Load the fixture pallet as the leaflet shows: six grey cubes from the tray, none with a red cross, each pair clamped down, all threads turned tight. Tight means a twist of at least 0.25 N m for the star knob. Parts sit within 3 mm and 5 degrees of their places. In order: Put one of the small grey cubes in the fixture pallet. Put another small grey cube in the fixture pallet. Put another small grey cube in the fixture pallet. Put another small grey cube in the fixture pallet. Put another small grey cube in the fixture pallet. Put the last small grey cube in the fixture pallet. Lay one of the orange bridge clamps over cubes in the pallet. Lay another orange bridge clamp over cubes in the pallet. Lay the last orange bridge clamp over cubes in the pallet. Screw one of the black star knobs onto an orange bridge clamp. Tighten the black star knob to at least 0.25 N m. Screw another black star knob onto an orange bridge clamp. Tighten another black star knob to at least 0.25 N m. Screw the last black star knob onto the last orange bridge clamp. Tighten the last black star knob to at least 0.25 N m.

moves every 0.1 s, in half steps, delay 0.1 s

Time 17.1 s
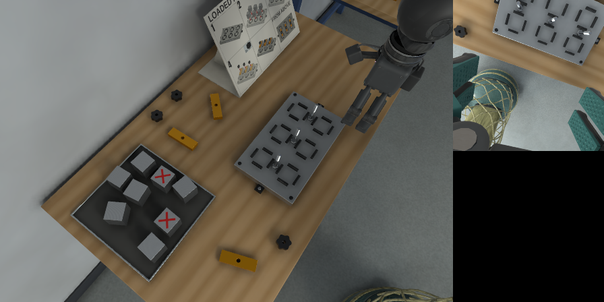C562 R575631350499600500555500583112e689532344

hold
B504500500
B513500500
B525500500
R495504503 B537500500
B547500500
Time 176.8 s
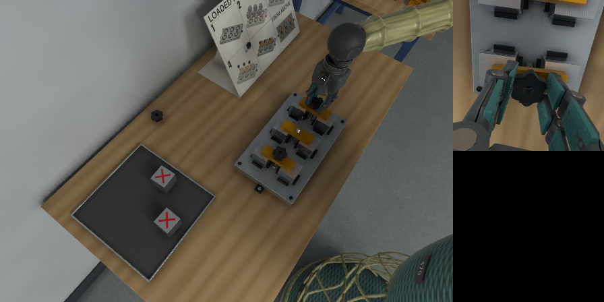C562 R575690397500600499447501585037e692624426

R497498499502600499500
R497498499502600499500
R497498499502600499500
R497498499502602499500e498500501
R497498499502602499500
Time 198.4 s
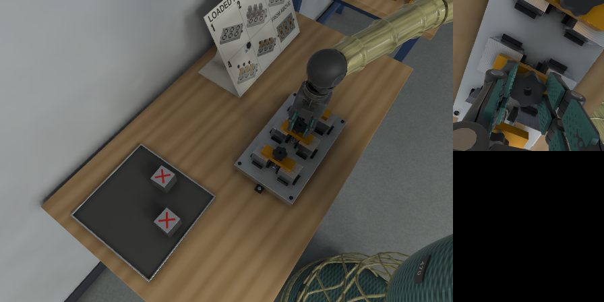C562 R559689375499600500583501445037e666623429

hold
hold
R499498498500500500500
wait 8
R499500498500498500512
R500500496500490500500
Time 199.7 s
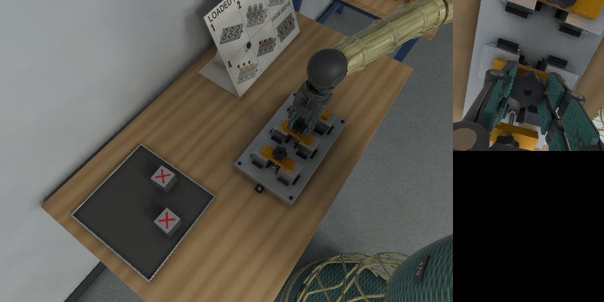C562 R559689375499600500581501442037e666623429

R500500496500456500500
R499500498500420500500e500500500
R499500498500402500500
R499500498500400500500e498508501
R499498498500400500500
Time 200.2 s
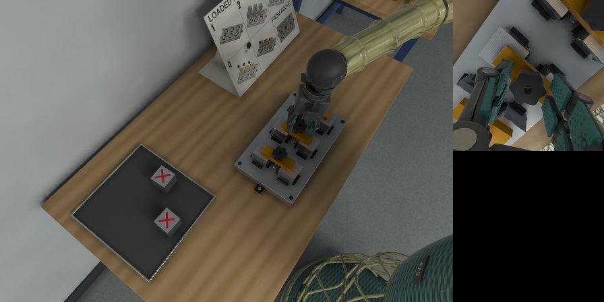C562 R559689375499600499600501498049e666623429

R500500500499400498500
R500500500500400500500e497502499
R500500500500400500500
R502500499500400500500e495504498
R499498498500398500500
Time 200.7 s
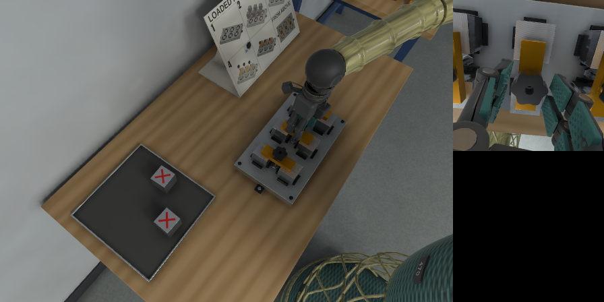C562 R559689375500600499560501580049e666623429

R499500498500400500500e496504500
R499498498500400500500
R500500500500400500500e498504501
R499498498500398500500
R499500498500400500500e496504500
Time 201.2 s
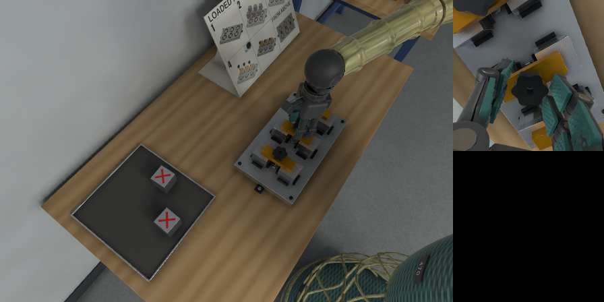C562 R559689375501600499470501595049e665623430

R499500498500400500500
R500500500500400500500e500502500
R500500500500400500500
R500500500500400500500e500506500
R499498498500400500500
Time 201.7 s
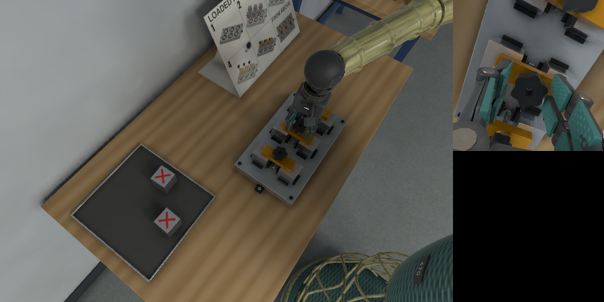C562 R559689375501600500405501531049e665624430

R499500498500400500500
R499498498500400500500e503504501
R499500498500398500500
R500500500500400500500
R500498500500400500500e504500500
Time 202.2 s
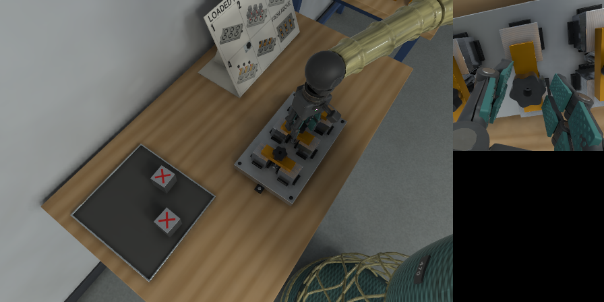C562 R558689375500600501420501441049e665624430

R501500497500400500500
R499500498500410500500e505508502
R500498500500428500476
R500500500500454500500
hold
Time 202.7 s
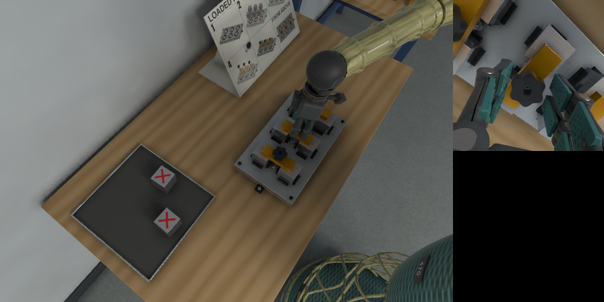C562 R559689375499600501486501401039e666625430

R498500496500512500500
R498500496500540500500
R499500498500566500500e497500499
R499500498500588500500
R499500498500600500500e498502501
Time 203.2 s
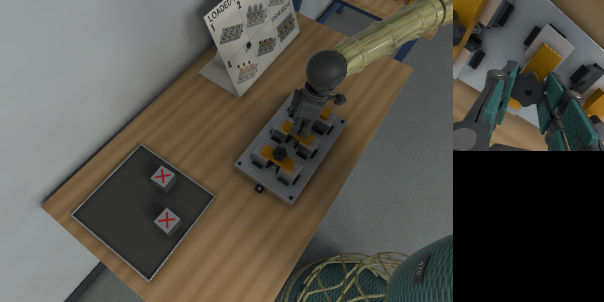C562 R559689375499600501456501410035e665624430

R499500498500602500500
R499500498500602500500e496502500
R499500498500600500500
R499500498500600500500e497498499
R501500497502600499500
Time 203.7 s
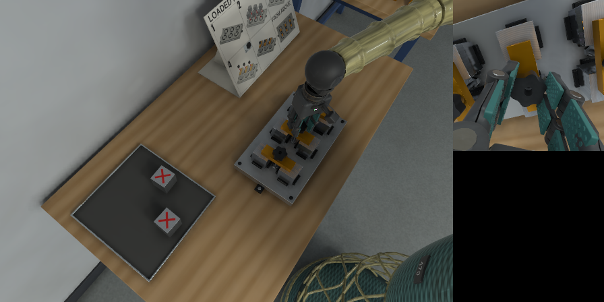C562 R559689375500600501401501484035e665624430

R501500497502602499500e498500501
R501500497500602500500
R501500497500600500500e500500500
R501500497502600499500
R501500497500600500500e500504500
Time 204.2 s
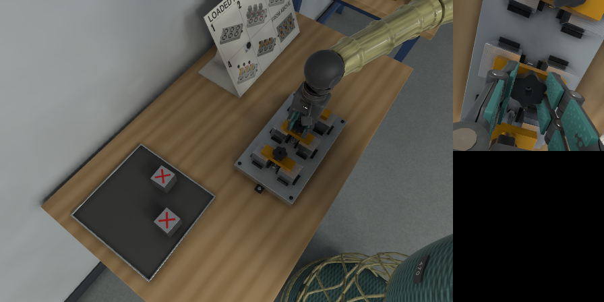C562 R558689375501600500429501571035e665623430

R501500497500600500500
R501500497500602500500e499498498
R501500497500602500500e502502499
R501500497500600500500
R501500497500600500500e502498499
